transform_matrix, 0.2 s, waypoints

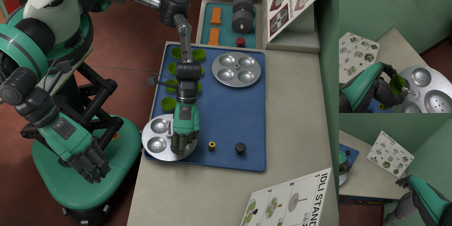R 447 -395 319, 0 0 -100, 99 -10 0, 96, tips 15 -12 123, 21 106 124, 4 106 125, -13 107 122, -28 104 102. L 553 -112 74, -1 -1 -100, -38 92 -1, 51, tips 15 -14 124, 24 -79 126, 6 -80 125, -10 -40 64, -21 -39 58. Base. Camera 827 -714 1073, -28 54 -79, 90 44 -1
right matrix: 0.102 0.995 -0.004 0.447 0.995 -0.102 0.001 -0.395 0.001 -0.004 -1.000 0.319; gripper: 0.096; thumb: 0.015 -0.012 0.123; index: 0.021 0.106 0.124; middle: 0.004 0.106 0.125; ring: -0.013 0.107 0.122; little: -0.028 0.104 0.102
left matrix: -0.924 -0.382 -0.007 0.553 -0.382 0.924 -0.011 -0.112 0.011 -0.008 -1.000 0.074; gripper: 0.051; thumb: 0.015 -0.014 0.124; index: 0.024 -0.079 0.126; middle: 0.006 -0.080 0.125; ring: -0.010 -0.040 0.064; little: -0.021 -0.039 0.058
base: 0.000 0.000 0.000

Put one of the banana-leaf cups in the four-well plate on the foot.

right matrix: 0.088 0.996 0.001 0.447 0.996 -0.088 0.000 -0.395 0.001 0.001 -1.000 0.319
left matrix: -0.924 -0.383 -0.006 0.553 -0.382 0.924 -0.012 -0.111 0.010 -0.009 -1.000 0.071; gripper: 0.049; thumb: 0.015 -0.016 0.124; little: -0.022 -0.039 0.059
